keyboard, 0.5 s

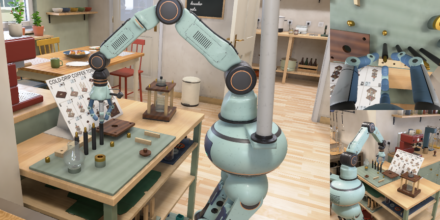R -253 521 1340, 1 100 0, -73 0 -68, 33, tips 0 -25 147, 21 12 147, -21 12 146. Base. Camera 657, 1 33 94, 100 -4 0

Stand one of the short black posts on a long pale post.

> f28
